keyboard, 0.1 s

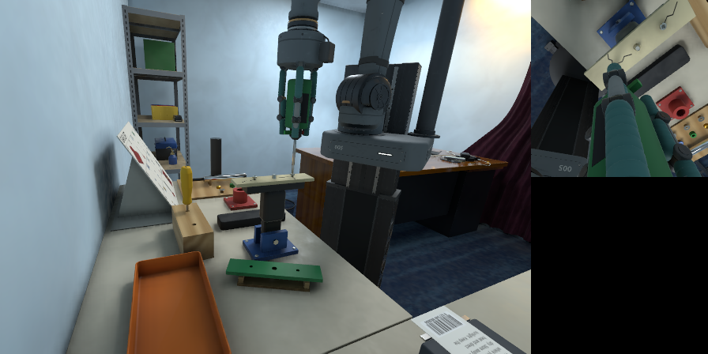R 71 61 608, 0 100 0, -90 0 -44, 48. Base. Camera 1169, 1 28 96, 100 -5 0

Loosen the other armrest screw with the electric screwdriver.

> x9
